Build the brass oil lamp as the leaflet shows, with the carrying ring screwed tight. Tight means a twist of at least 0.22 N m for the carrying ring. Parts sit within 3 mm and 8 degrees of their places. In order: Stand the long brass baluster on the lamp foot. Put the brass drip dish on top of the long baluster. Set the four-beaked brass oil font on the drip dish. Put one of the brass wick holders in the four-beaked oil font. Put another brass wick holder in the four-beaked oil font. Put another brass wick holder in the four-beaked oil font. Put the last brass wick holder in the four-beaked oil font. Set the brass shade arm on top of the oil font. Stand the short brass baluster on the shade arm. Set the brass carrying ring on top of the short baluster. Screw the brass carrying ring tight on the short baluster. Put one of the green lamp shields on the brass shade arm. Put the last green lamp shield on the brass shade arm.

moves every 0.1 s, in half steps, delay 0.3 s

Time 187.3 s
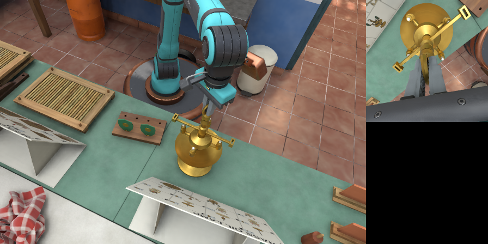C555 R530646360500600500449500586008

R498498504500638500500
R498498504500638500500
R498498504500638500500
R498498504500638500500
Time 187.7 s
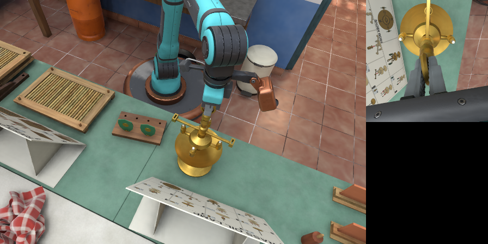C555 R530646360500600500528500596008

R498498504500638500500
R499498502500638500500
R499498502500636500500
R499498502500636500500
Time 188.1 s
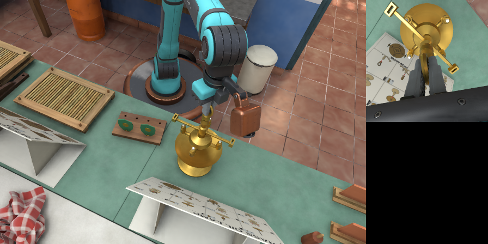C555 R530646360500600500590500544008

R499498502500636500500
R499498502500638500500
R499498502500638500500
R499498502500638500500
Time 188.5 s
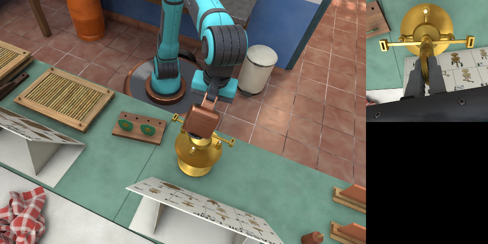C555 R530646360500600500593500464008

R499498502500632500500
R499498502500606500500
R499498502500578500500
R499498502500556500500
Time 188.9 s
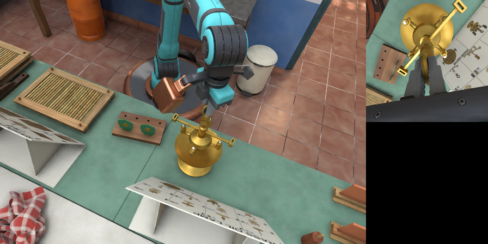C555 R530646360500600500536500407008

R499498502500546500500
R499498502500544500500
R499498502500544500500
R499498502500544500500
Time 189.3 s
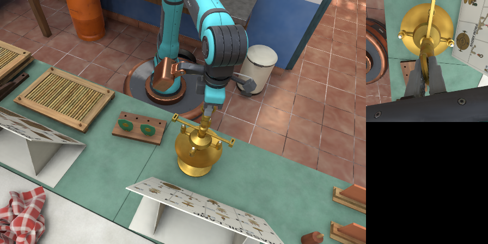C555 R530646360500600500489500401008

R499498502500544500500
R499498502500544500500
R499498502500544500500
R499498502500544500500
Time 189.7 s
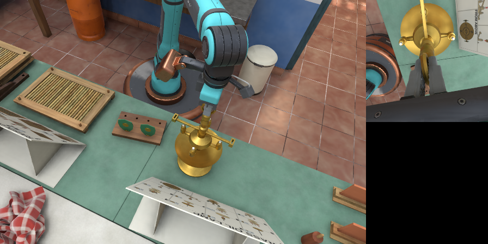C555 R530646360500600500463500407008

R499498502500544500500
R499498502500546500500
R499498502500546500500
R499498502500544500500
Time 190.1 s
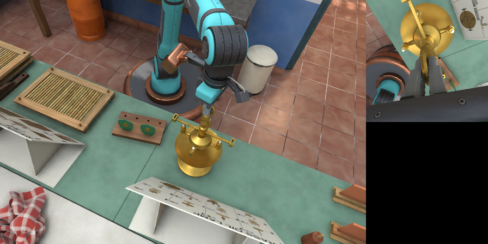C555 R530646360500600500440500420008

R499498502500544500500
R499498502500544500500
R499498502500544500500
R499498502500534500500
